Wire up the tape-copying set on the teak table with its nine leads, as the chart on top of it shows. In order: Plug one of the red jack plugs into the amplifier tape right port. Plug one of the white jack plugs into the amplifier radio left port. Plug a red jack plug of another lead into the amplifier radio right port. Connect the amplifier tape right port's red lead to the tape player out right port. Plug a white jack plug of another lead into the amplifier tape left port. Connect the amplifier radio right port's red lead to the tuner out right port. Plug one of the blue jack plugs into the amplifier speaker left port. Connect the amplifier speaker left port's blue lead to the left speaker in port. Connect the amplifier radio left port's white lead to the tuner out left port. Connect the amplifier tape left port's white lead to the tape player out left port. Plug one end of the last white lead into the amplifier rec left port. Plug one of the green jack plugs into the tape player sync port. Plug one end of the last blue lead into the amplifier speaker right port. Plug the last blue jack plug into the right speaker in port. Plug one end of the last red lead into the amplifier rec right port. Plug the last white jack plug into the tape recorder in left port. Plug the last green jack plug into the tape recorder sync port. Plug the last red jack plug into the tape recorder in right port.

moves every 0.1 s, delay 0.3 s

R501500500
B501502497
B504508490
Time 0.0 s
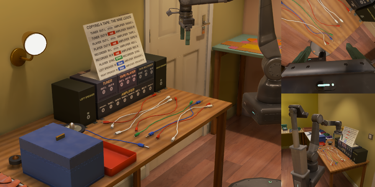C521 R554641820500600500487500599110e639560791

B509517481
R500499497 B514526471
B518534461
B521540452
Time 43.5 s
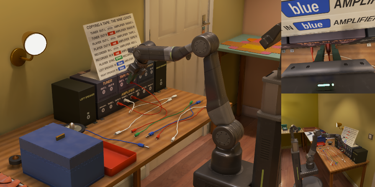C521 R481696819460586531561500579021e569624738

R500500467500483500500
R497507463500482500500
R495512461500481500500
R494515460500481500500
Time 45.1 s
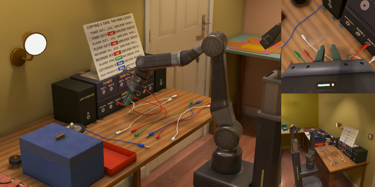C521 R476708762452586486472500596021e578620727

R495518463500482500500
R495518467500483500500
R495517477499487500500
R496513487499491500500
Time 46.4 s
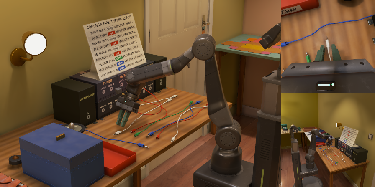C521 R471722734464587465431500572021e566623725

R495516492
R497509496
R500502499
R501499500
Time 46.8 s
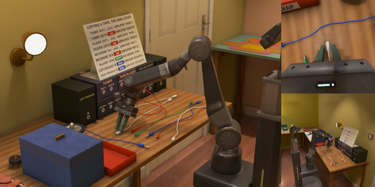C521 R469728732465587464429500571021e562624726

R501499500500500500479
hold
hold
hold
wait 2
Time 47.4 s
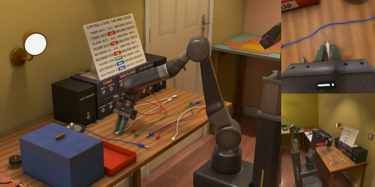C521 R468730731465587464429500570021e560625726

R501498500
R502490502500502500500
R503482506500505501500
R503478515500510501500
R503480524500515500500
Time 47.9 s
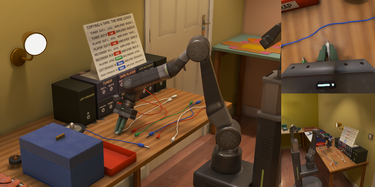C521 R468730731465587464429501570011e560625726

R502484529500517500500
R501488528500518500500
R499490527500519500500
R499491525501519500500
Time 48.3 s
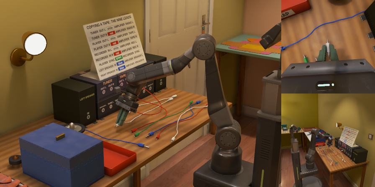C521 R469721739459586471442500581011e566623725

R499492523501518500500
R500492522500518500500
R499493521500518500500
R499493521500519500500
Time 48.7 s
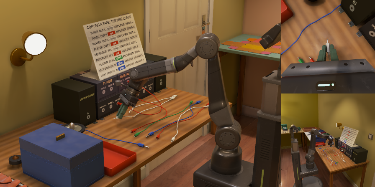C521 R468718750453587483466500594011e570622726

R500494520500519500500
R501495520501518500500
R501497520501518500500
R501498521500518500500
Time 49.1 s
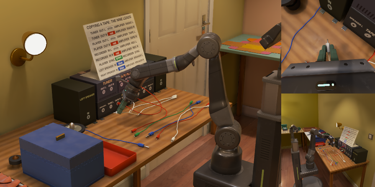C521 R468715759450587496493501600011e572621726

R501500522500519500500
R500502522500519500500
R500504523501518501500
R500506524501518501500
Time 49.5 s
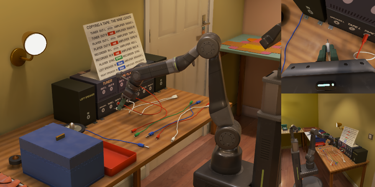C521 R468714768451587509520500598011e572621726

R498509525500518500500
R495511524500517500500
R493511520500514500500
R494509513500509500500
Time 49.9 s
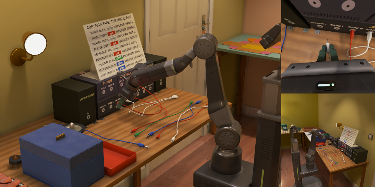C521 R468716778455586523545500589011e568623727

R496505506500505500500
R499501502
hold
hold
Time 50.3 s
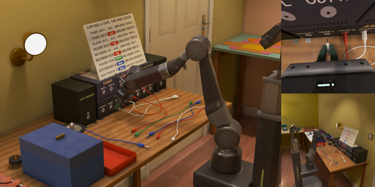C521 R465721785460587530560500580011e560625730

R496499503501499501500
R491499506
R490499507
R491499507
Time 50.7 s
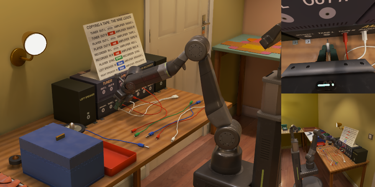C521 R464721786460587530561500579011e559626730

R492499507501500502500
R490499508502500503500
R488498509502500503500
R486498510503500504500
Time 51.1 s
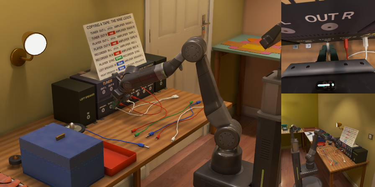C521 R461721789460586530560500580011e556627732

R487498509
hold
hold
R492498506502500503500
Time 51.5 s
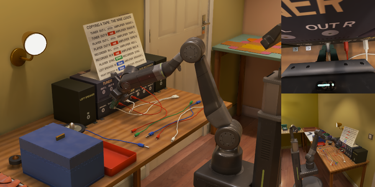C521 R459721790460586531561499579011e554628733

R495498504501500503500
R498498502500499502500
R500499501500499501510
R500499500
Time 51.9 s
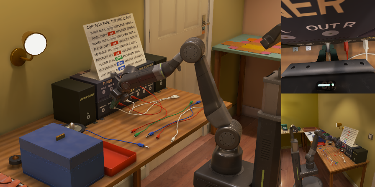C521 R459721790460586531561499579011e554628733

hold
hold
R501498500
R505491497500499500500
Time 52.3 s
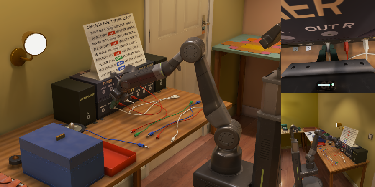C521 R459721790460586530561500579011e554628733

R508484494500497500500
R511481488500491500500
R512483482500485500500
R513488479500482500500
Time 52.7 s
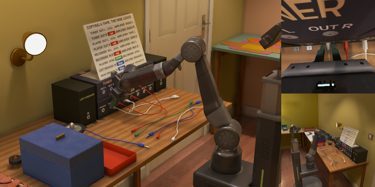C521 R460719789459586530560500580021e556628732

R512493478500481500500
R511498478500481500500
R511500479500481500500
R511501480500481500500
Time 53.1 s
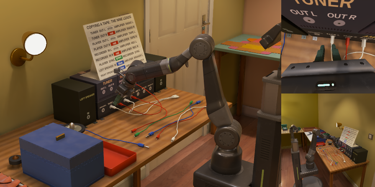C521 R464713781453586521541500591021e564624729

R511502480499481500500
R510503481499481499500
R510503482500481499500
R511503483500481500500
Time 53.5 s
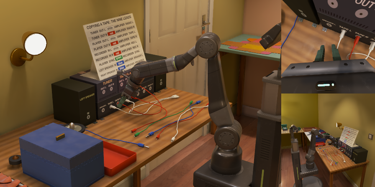C521 R469713773449586507514500599021e571622728

R511503483500481500500
R512503483500481500500
R512503482500481500500
R513503482500481500500
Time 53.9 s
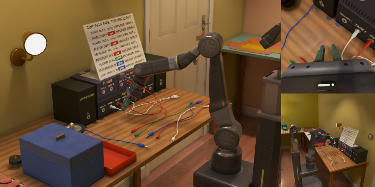C521 R473715765450586493486500599021e574621727

R513503482500481500500
R514502481500481500500
R515502480500481499500
R516503479500481499500
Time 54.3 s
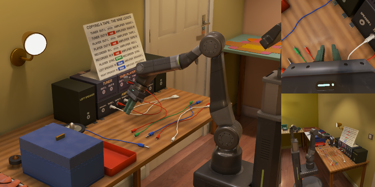C521 R478716757454586480459500591021e576621727

R516505477500481500500
R515507476500481500500
R514508477500482500500
R509510483500486500500
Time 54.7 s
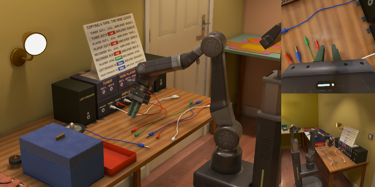C521 R484717749462587468435500576021e577620727

R505510489500491499500
R501507494500496499500
hold
hold
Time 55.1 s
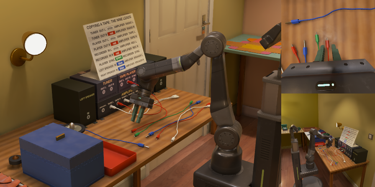C521 R489721740470587460419499559021e577620726

hold
hold
hold
R500500501
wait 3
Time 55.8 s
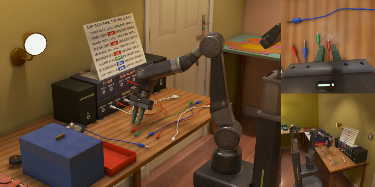C521 R489723739471587459418500558021e575621726

R499507498
R498515496
R497518495499501500500
R497515496
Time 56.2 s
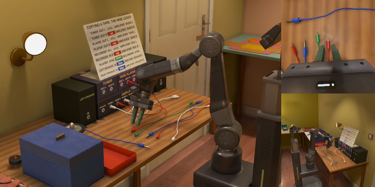C521 R488723740471587459418500558021e575621726

R499509498500501500500
R500503499
hold
R501499500500500501479
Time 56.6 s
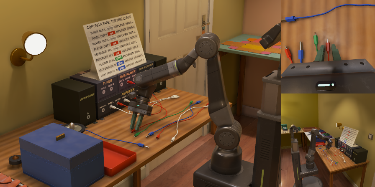C521 R487730738471586459419501558021e570622727

hold
R501499500500500500500
hold
R500498500
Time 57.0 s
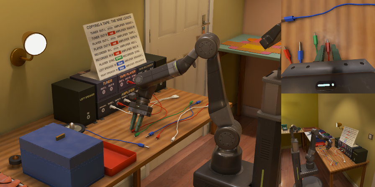C521 R487730738470586459419500559021e570622727

R501490502500502500500
R501480505500505500500
R499471511500511500500
R496467516500515500500
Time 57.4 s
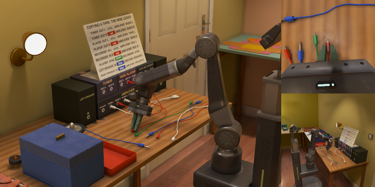C521 R487730738471587459419500559012e570622727

R494466519500518501500
R492469519500518501500
R492472518500519500500
R492474518500519500500
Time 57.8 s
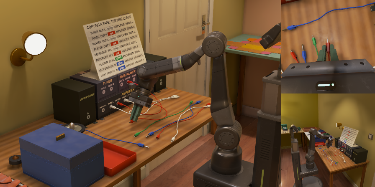C521 R486717743464587465431500572011e578620726

R492476517500518500500
R492477517500518501500
R492479516500519501500
R493481516500519500500
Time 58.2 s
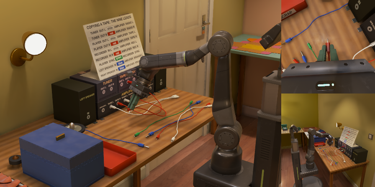C521 R482706751456586476453500588011e584619724

R493484516500518500500
R493485517500518501500
R494487517500519500500
R494489518500519500500
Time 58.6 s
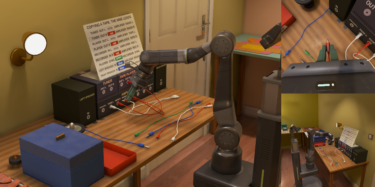C521 R479697758451586489479500598011e586619723

R493491520500518500500
R493493521501518501500
R492497522501519500500
R491499523500519500500
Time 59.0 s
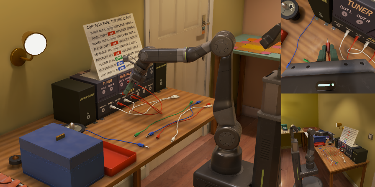C521 R476693764449586501503501600011e586619723

R490503526500519500500
R490506526500518501500
R488509525501518501500
R488510523501517500500
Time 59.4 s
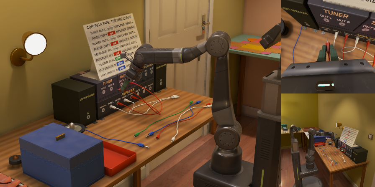C521 R472691775452586517533500594011e582619724

R490509516500513500500
R493506509500508501500
R497502504500504501500
hold
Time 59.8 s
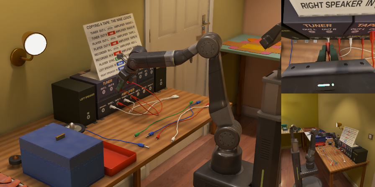C521 R467695786458586529556500583011e572621727

hold
hold
hold
hold
hold
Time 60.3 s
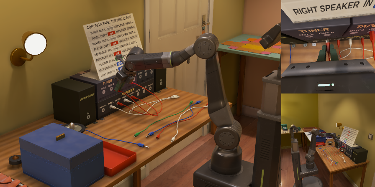C521 R466696787459586531560501580011e569622728

R502499499
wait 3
R495500503
R491500506500501499500
R490500508
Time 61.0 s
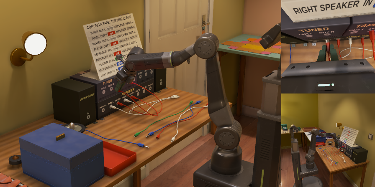C521 R466696787458586531560501580011e569622728

R491499507501500500500
R491499507501499502500
R489499508501500503500
R488499509502500503500
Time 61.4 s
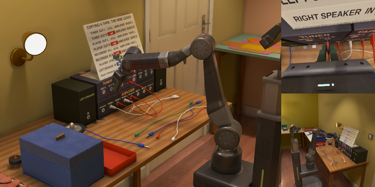C521 R462696789460586531561500579011e566623729

R486499510503500504500
R488499509
R488499508503499505500
hold
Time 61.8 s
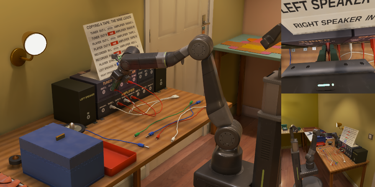C521 R461696791460586531561500579011e563625730

hold
R491499506502499503500
R494499504502499502500
R497499502501500502500
R499499500501500501512
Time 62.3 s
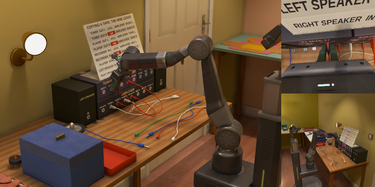C521 R460696791460586531561500579011e562625731

hold
hold
hold
R499500501500499501500
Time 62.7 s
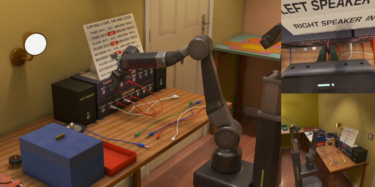C521 R460696791461587531561500579011e562625731

R501500500
R502498499
R505491497500499501500
R507486494500496500500
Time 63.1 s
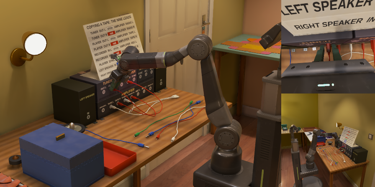C521 R460696791460586531561500579023e562625731

R508485491500490500500
R507490488500484500500
R507494486500481500500
R507498484500481500500
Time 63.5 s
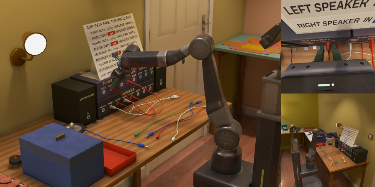C521 R461694790459586530559500581023e565624730

R507500483500481500500
R507501483500480500500
R507503482500480500500
R507504481500480500500
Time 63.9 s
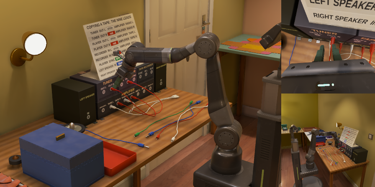C521 R464691784453586518536500593023e571622728

R506505480500481500500
R506505480499481500500
R507506480499480500500
R508506481500480500500
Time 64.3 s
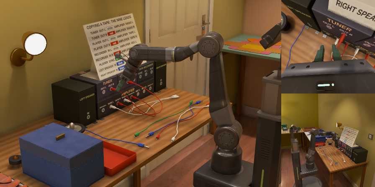C521 R467692777450586504508500600023e574621728

R507506480500481500500
R507506480500481500500
R507507480500480500500
R508507480500480500500
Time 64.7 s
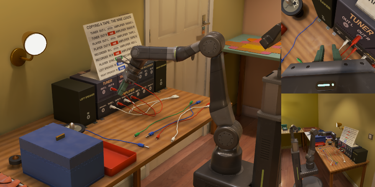C521 R469695768450586489479500598023e575621728

R508507480500480499500
R508506480500481499500
R507506480500481500500
R508506479499480500500
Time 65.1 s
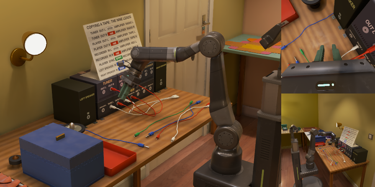C521 R472698760455586476452500588023e575621728

R508507479499480500500
R508507480500481500500
R508506480500481500500
R508506480500480500500
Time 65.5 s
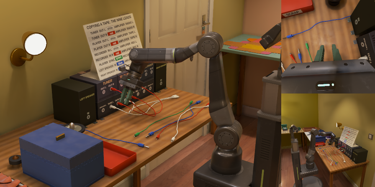C521 R475701751465586464429500570023e573621728

R508506479500480500500
R508506479500481500500
R509506480500481500500
R509506480500480500500
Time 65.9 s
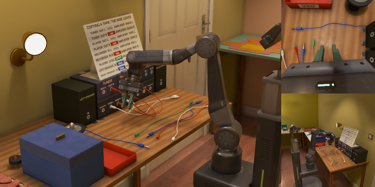C521 R478704742476586455412500547023e570622728

R509506480500480500500
R508506479500481500500
R508506480500481500500
R508506480500481500500
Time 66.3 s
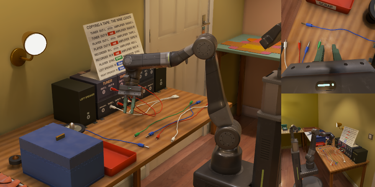C521 R481707734490586451402500519023e567623727

R509506480500481500500
R509506480500480500500
R509506480500480500500
R508507480500481500500
